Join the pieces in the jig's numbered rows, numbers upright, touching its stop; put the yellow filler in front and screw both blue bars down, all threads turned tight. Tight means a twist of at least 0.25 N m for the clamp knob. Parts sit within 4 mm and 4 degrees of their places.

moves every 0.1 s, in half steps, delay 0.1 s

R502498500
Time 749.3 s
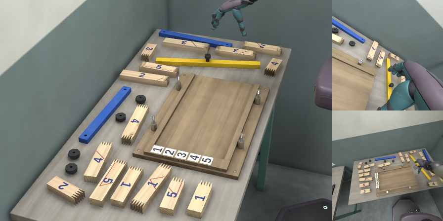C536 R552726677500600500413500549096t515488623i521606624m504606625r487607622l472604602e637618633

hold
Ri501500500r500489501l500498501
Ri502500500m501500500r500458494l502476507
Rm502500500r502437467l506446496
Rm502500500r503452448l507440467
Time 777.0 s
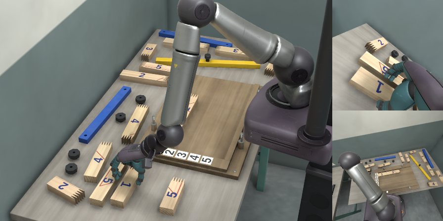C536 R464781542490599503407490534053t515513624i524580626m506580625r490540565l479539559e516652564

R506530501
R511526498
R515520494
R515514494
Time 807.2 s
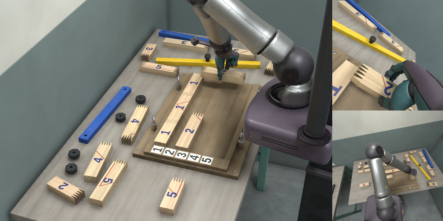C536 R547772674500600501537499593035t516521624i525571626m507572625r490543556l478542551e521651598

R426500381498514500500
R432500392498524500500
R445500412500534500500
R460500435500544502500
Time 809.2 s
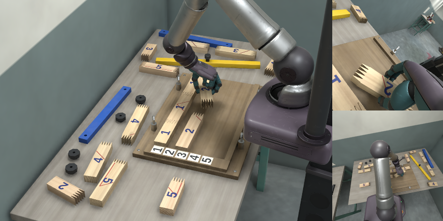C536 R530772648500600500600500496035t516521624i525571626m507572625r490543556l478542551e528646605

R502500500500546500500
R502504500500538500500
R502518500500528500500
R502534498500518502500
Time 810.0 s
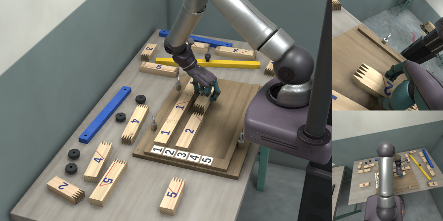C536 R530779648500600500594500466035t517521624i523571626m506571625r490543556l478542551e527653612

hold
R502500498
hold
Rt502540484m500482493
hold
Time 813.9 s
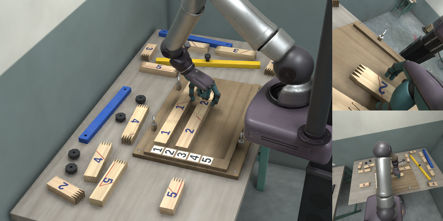C536 R527777640500600500596500472061t515509624i523585626m507585625r490541562l479539557e526651608

R394492489500430500500r500500502l500500502
R383498483500418500500r500500502
R378500480500412500500r500500502l500500502
R380500477500410500500e469516444
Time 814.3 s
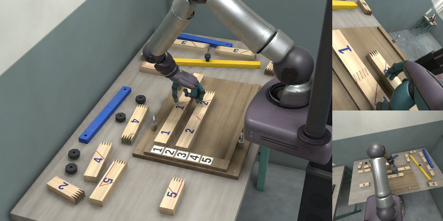C536 R510775639500600500599500510060t515509624i523585626m507585625r490541565l478539559e522651600

R383500473502410500500e474514447
R385498469502412500500
R388498466502412502500
R393498462500412502500
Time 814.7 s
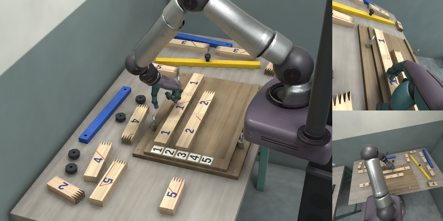C536 R491775634501600500582499557060t515509624i523585626m507585625r490541566l478539560e517653592

R395498459500410502500
R400498455500410500500
R402498452500410500500
R407500448502412500500e497498467
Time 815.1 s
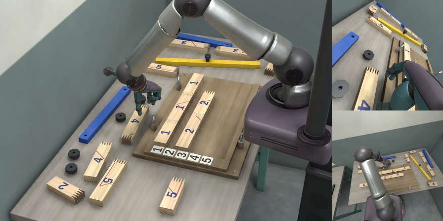C536 R474775628500600500545500589060t515509624i523585626m507585625r490541566l478539560e515654583

R410500445500412502500
R412498441500412502500
R417498438500410502500
R419498434500410502500
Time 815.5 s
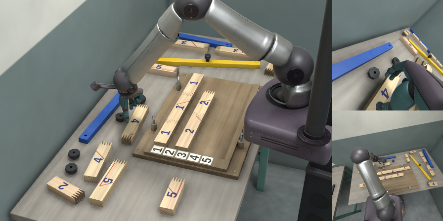C536 R459775619501600500497500600060t515509624i523585626m507585625r490541566l478539560e515654579

R424498431500410502500
R427498427500412502500
R430498422500412502500e499500494
R432498420500412502500
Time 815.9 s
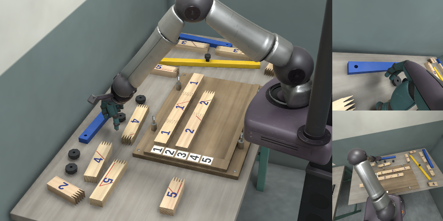C536 R446775607500600500449500586060t515509624i523585626m507585625r490541566l478539560e515653575

R435498414500410502500
R439496413500410502500
R444498408500410500500
R446498406498412500500
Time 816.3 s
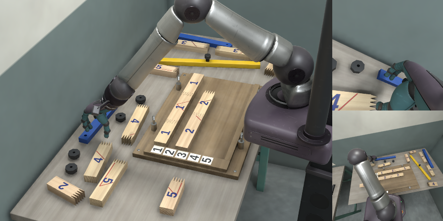C536 R435775593500600500414500550060t515509624i523585626m506585625r490541566l478539560e515654575

R449500403498412500500
R452498399498412502500
R454496395498412502500
R457492392498412502500
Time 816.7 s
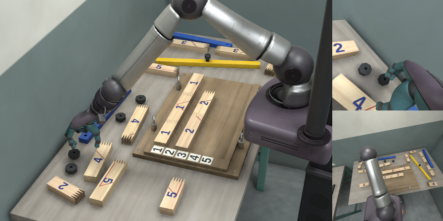C536 R427776577501600501400501503060t515509624i523585626m506585625r490541566l478539560e514658589

R459490388498412502500
R464490387498412502500
R468492383498412502500
R472496384498414502500
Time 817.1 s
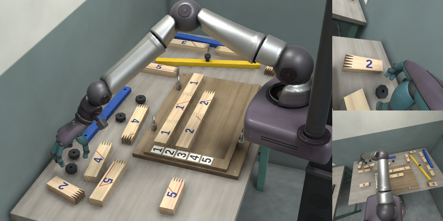C536 R420775558501600501411501455060t515509624i523585626m506585625r490541566l478539560e512679610

R480508396498422502500
R488520413498436502500
R495532442498458500500e479584452
R499536467498476500500e487564466
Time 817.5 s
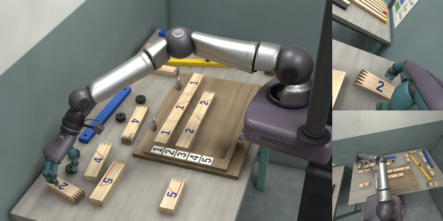C536 R416777541500600501436500423060t515509624i523585626m506585625r490541566l478539560e507699606

R500528488e497536481
R503516496e496520489
R502504500
hold
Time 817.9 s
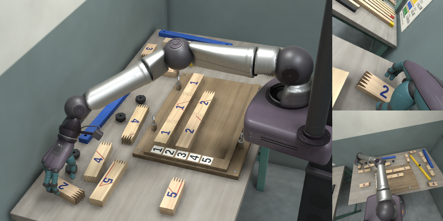C536 R416781539500600500442500418060t515509624i523585626m506585625r490541566l478539560e505707602

hold
hold
hold
hold
R504496503
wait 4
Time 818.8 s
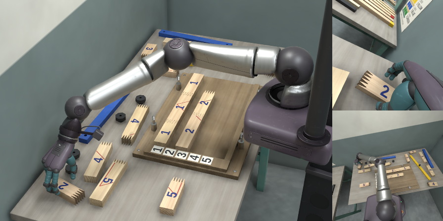C536 R416782539500600500442500419060t515509624i523585626m506585625r490541566l478539560e505707602

R502510500t500506500i500496500m500495500
R502522500
R504530501t500505500i500495500m500495500
R504528501t500504500i500495500m500495500
R504518501t500504500i500495500m500495500
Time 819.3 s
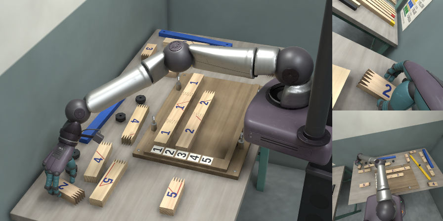C536 R416785539500600500442500419049t515515624i523580626m506579625r490541566l478539560e505709602

R502510500i500495500m500495500
R502502500t500503500i500495500m500495500
Rt500503500i500494500m500495500
Rt500499500i500494500m500499500
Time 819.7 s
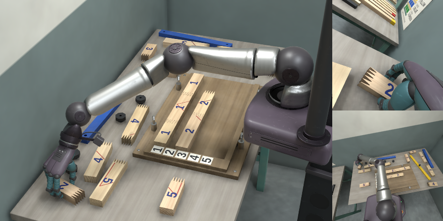C536 R416787539500600500442500419040t515518624i523573626m506573626r490541566l478539560e505710601

Rt500507499i500496499m500497499l501500499
Rt501524494i499491497m499490496r500500498l501500498
R504494501t503538488i498484495m499483494r500500497l501500497
R504480501t504540486i498481495m499481493
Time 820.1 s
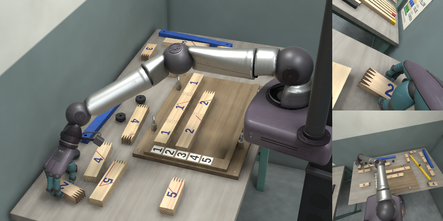C536 R416787539500600500442500419037t515520624i524571625m506572625r490541565l479539559e505710601

R504460501i498479494m500480492r500500497l501500497
R504426503t504539485r500500497
R507398507500502500500l500500498
R521384522500506502500r500500497l500500498e515422543
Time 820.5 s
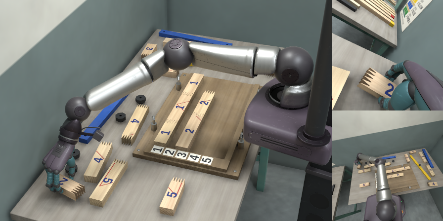C536 R416780539500600500442500419036t515521624i524571625m507571625r490541561l480539555e505707602

R540388543500512500500e534416568
R566416569500518500500r499501497l500501498
R585444591500524500500
R599474603500528500500
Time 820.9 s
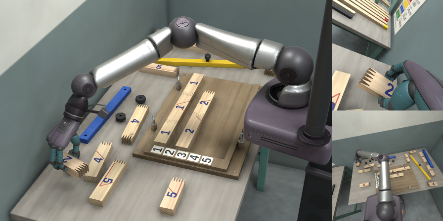C536 R422764546500600500437500423035t515521624i524571625m507571625r490541558l479540553e510694612

R604490608500530500500t505539485r500501499l500501499e590418596
R606498610500530498500
R606500610500530498500
R606498610500530498500r500501499l500501499
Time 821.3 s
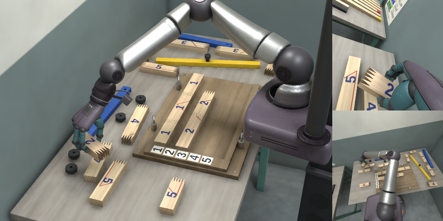C536 R438762563499600500425500434036t516521624i524571625m507571625r490542557l478541552e524679628

R606498610500530500500e600424549
R605498612500530500500e601428541
R605498612500530500500e600432532
R603498612500530498500e600434522
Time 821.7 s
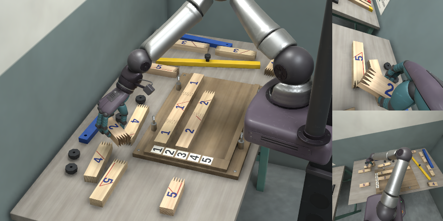C536 R454762582499600500415500448035t516521624i524571625m507571625r490543556l478542551e540666637

R604500610500528498500e597438514
R604500610500528498500e598444510
R604500610500530500500e600450508
R604498610500530500500e602458508
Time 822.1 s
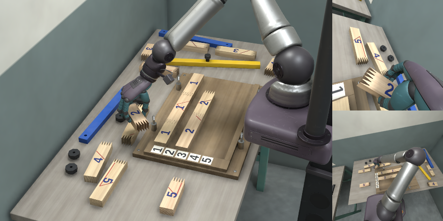C536 R471762600500600500407500463035t516521624i524571625m507571625r490543556l478542551e556655639

R604498610500530500500
R604500610500530500500
R604500610500530500500
R604500608500530500500
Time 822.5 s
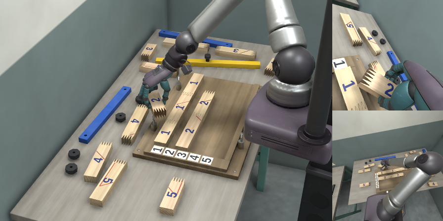C536 R487762618499600500402499479035t516521624i524571625m507571625r490543556l478542551e573649641

R604498608500530498500
R604498608500530498500
R604498610500530498500
R602498610500530500500e638538500
